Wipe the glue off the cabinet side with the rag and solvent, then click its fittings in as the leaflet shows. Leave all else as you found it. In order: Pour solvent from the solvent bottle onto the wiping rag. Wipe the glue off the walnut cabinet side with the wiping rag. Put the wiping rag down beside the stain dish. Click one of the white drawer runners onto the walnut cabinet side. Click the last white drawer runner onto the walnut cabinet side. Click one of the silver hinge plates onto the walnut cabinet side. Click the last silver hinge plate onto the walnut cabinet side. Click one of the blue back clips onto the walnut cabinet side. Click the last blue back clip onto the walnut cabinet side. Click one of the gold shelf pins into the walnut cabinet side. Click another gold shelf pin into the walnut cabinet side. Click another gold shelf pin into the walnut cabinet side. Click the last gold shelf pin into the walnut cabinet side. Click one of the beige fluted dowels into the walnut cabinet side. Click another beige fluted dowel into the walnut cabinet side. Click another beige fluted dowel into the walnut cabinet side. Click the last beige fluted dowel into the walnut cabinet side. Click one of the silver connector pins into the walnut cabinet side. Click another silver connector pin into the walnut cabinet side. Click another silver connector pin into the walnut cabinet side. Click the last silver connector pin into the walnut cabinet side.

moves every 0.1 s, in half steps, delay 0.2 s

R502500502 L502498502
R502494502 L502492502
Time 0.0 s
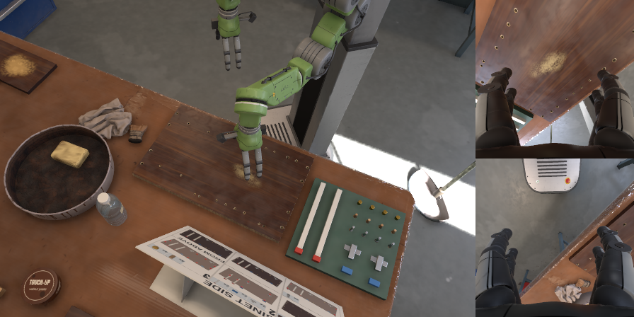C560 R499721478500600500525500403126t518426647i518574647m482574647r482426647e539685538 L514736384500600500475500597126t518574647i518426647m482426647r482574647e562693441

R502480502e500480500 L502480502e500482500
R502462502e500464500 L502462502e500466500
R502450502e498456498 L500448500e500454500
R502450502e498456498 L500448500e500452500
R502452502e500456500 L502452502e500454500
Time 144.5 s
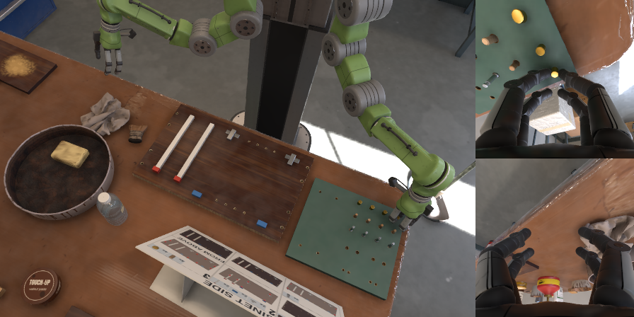C560 R389743481470594484550501413072t518456646i518544646m482544646r482456646e478715485 L635757339510598486581500558009t518512648i518487648m482489647r482512647e602710419

Lm500504500r500495500
Lt500492497i500510496m500508496r500492496
Lt500485494i500520491m500517490r500483490
Lt500480491i500527486m500524485r500476485
L502488502
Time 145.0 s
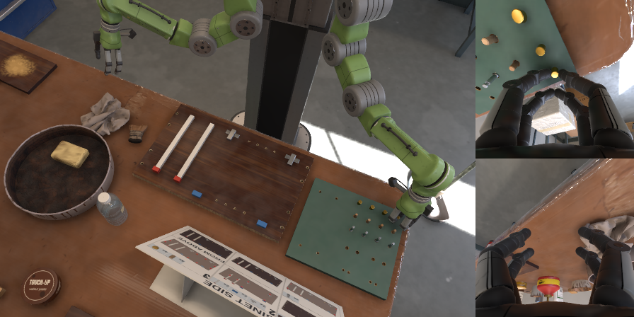C560 R389743481470594484550501413072t518456646i518544646m482544646r482456646e478715485 L635757339510598486581500558008t518511647i518488647m482494646r482506647e602710419

L500468502t500482491i500527486
L494450501
L484440502
L470446503500506500500
L455458503500516500500
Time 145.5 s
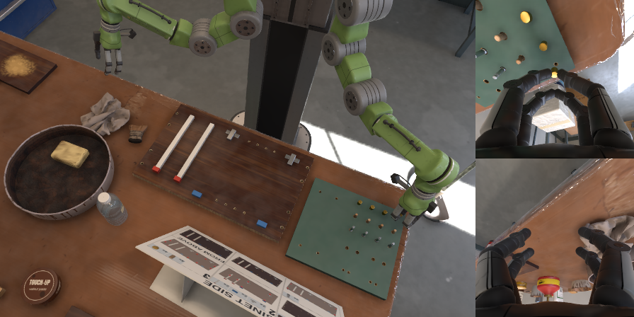C560 R389743481470594484550501413072t518456646i518544646m482544646r482456646e478715485 L634752339510598486581500558006t518510646i518488646m482495645r482506646e602708419

L434476501500524500500
L409488503500530500500
L391496503502534500500
L385498504502536502500
L385498504500536502500
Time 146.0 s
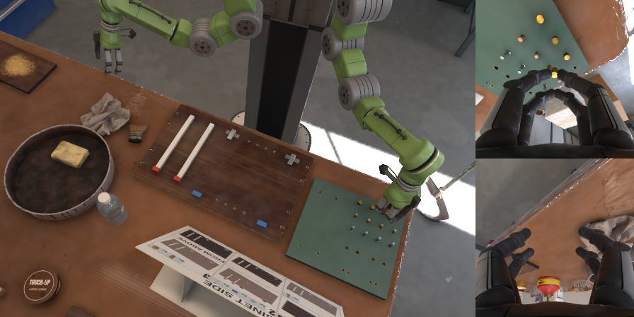C560 R389743481470594484550501413072t518456646i518544646m482544646r482456646e478715485 L617743340508598484591499542006t518510646i518488646m482495645r482506646e597705421

L387500505500536502500
L387500503500536502500
L387500505502536502500
L387500505502536500500
L385498502500536500500
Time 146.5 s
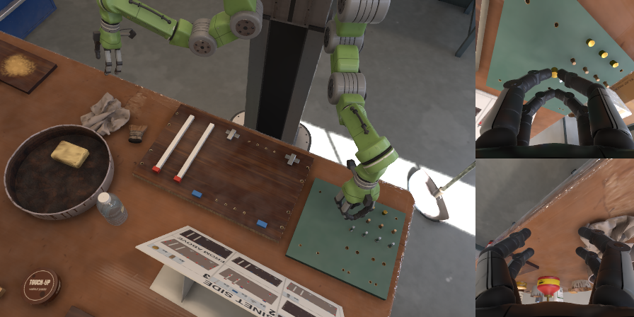C560 R389743481470594484550501413072t518456646i518544646m482544646r482456646e478715485 L590742341503598482599499515006t518510646i518488646m482495645r482506646e588706424

L387498503500536502500
L387500505500536502500
L387500505500536502500
L387498503500536502500
L387498503500536502500
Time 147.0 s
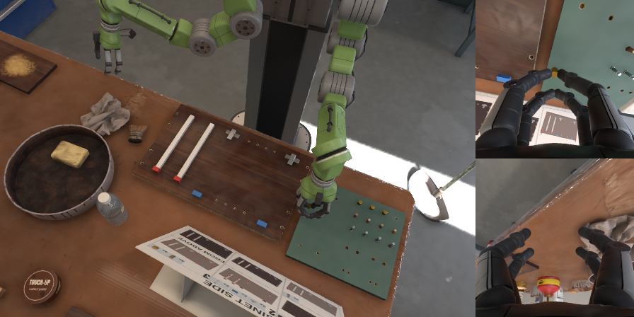C560 R389743481470594484550501413072t518456646i518544646m482544646r482456646e478715485 L557743342498598483598499480006t518510646i518488646m482495645r482506646e580705423

L387498503500536502500
L389500503500536502500
L389498503500536502500
L401504504500532502500
L423512502500528502500
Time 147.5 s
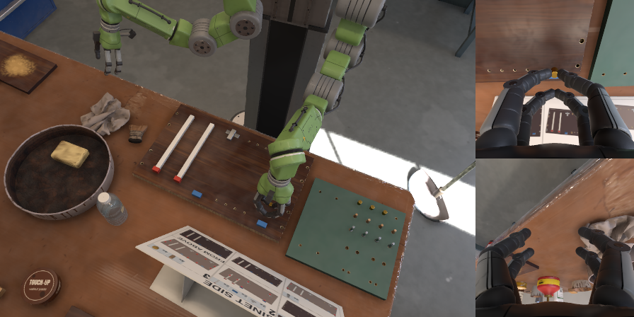C560 R389743481470594484550501413072t518456646i518544646m482544646r482456646e478715485 L528743342492599485586499450006t518510646i518488646m482495645r482506646e569703418

L450526501500520502500
L470538501
L484544502
L494540501
L500526500
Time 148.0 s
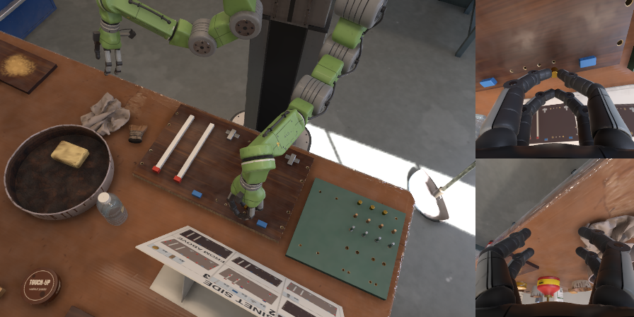C560 R389743481470594484550501413072t518456646i518544646m482544646r482456646e479715485 L512748343490599487576499435006t518510646i518488646m482495645r482506646e561702414

L504512502
hold
hold
L502498500
L502500500
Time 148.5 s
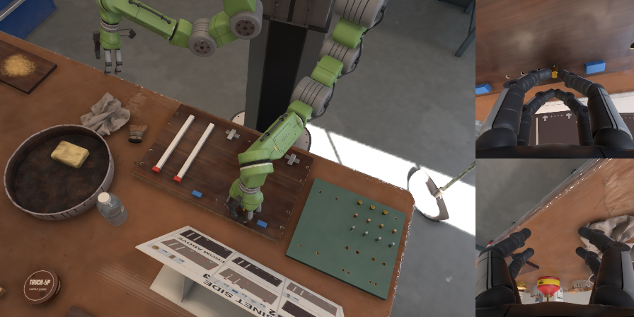C560 R389743481470594484550501413072t518456646i518544646m482544646r482456646e478715485 L511754343489599487576500435006t518510646i518488646m482495645r482506646e561704414

L502504498498500498500
L502506498
L502506500
L502508502
L502510502
L502510502
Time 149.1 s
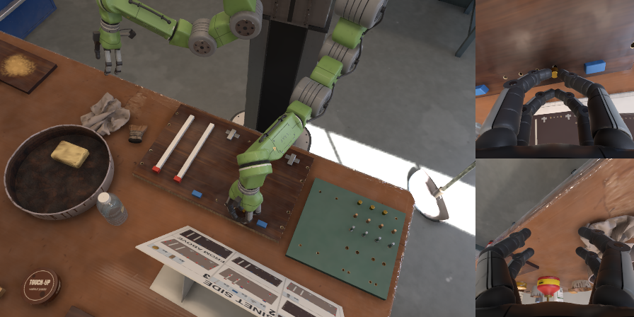C560 R389743481470594484550501413072t518456646i518544646m482544646r482456646e478715485 L511755343490599486576498435006t518510646i518488646m482495645r482506646e560705414

hold
hold
L504510502t500480489i500530483m500526483r500473483
L504516502t500478488i500533481m500529481r500471481
L504520504
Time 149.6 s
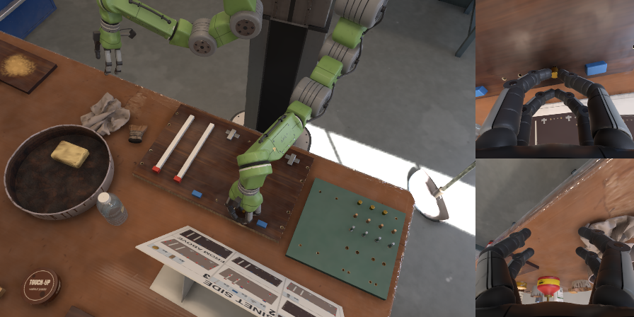C560 R389743481470594484550501413072t518456646i518544646m482544646r482456646e478715485 L511756343490599486576498435006t518510646i518488646m482495645r482506646e560705414

L506520505t501478488i500533481r500470481
L506520505m500529481
Le500518500
L502506502
L502502502
